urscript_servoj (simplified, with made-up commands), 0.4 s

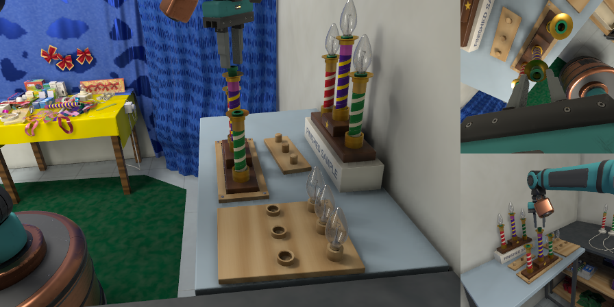R joints 9 15 74 0 91 -145, 802 -125 266, 0 1 -100, -70 -72 0, 32. Camera 739 -896 430, 5 89 -45, 99 -9 -6
servoj([0.1531, 0.2652, 1.2940, -0.0035, 1.5823, -2.5254])
rq_move(181)

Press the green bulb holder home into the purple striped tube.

servoj([0.1496, 0.2660, 1.2895, -0.0112, 1.5859, -2.5220])
rq_move(223)
